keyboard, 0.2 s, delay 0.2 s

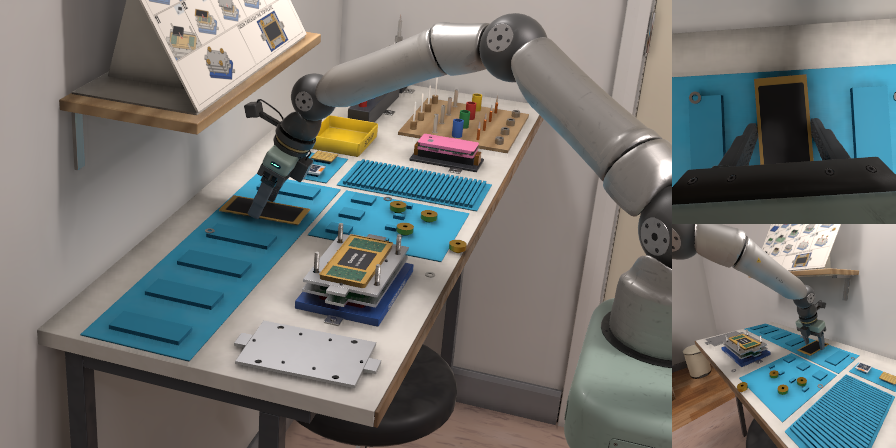R -85 816 1781, -36 93 12, 30 0 95, 67. Camera 839, 2 43 90, 100 -5 0

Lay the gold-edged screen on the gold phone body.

> d4 r6 s1 e3 x6
